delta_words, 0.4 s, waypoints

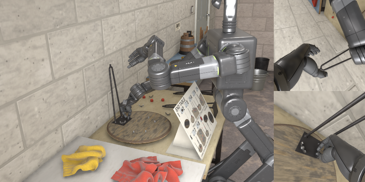R -92 773 1528, 9 99 11, -78 0 62, 0, tips 7 40 121, 17 57 124, 7 43 69, -10 41 61, -21 40 55. L -52 445 1520, -82 57 2, -14 -16 -98, 81, tips 15 2 124, 21 -95 125, 4 -94 125, -12 -95 122, -28 -96 107. Base. Camera 818, -2 37 93, 100 4 0

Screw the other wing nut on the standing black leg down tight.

R right 2 cw 6 open 5t508493503i498504501m500500503r500500503l500500502 L right 0 close 1t500500500i500499500m500501500r500500500l500500500 B500500500
